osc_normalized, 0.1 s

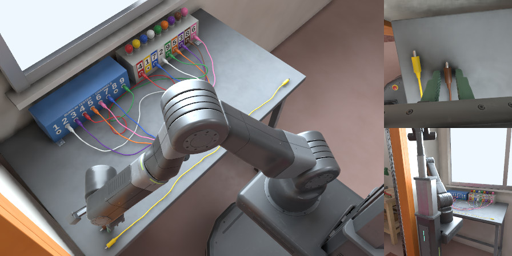R 378 453 814, 0 17 -99, 100 0 0, 25. Base. Camera -32 518 1847, 38 -38 -84, -71 -71 0

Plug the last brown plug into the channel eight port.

[-0.001, -0.001, -0.005, 0.000, 0.000, 0.000, 1.00, 0.000, 0.000, 0.000]
